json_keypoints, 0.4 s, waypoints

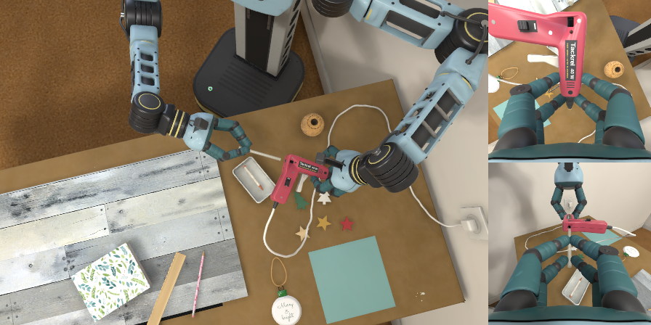R 427 234 276, -25 93 -29, 97 26 0, 0, tips 19 -6 130, 19 7 130, -19 9 132, -19 -10 132. L 376 423 242, 10 -33 -94, -96 -26 -1, 26, tips 18 23 130, 19 -19 131, -19 -12 129, -19 14 130. Camera 572 329 1085, -14 -9 -99, -52 85 0
{"right": {"points": [456.8, 123.1, 310.8, 417.5, 231.5, 276.2, 436.8, 236.7, 276.3], "thumb": [18.6, -6.2, 130.1], "index": [18.6, 7.0, 130.4], "middle": [-18.6, 9.0, 131.9], "ring": [-18.6, -9.6, 131.8]}, "left": {"points": [364.3, 462.4, 354.9, 354.3, 417.1, 241.9, 398.5, 429.1, 242.5], "thumb": [18.4, 22.6, 129.7], "index": [18.6, -19.4, 130.8], "middle": [-18.6, -12.2, 129.3], "ring": [-18.6, 13.7, 129.6]}}

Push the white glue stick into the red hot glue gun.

{"right": {"points": [455.3, 128.3, 320.2, 416.3, 235.4, 281.4, 435.7, 240.6, 281.5], "thumb": [18.6, -5.2, 129.8], "index": [18.6, 3.8, 129.3], "middle": [-18.6, 2.2, 129.5], "ring": [-18.6, -2.9, 129.4]}, "left": {"points": [364.2, 462.7, 355.3, 361.7, 418.9, 242.6, 391.5, 427.0, 243.0], "thumb": [18.0, 2.9, 122.7], "index": [18.6, 14.5, 111.0], "middle": [-18.6, 10.9, 117.2], "ring": [-18.6, -11.3, 116.6]}}
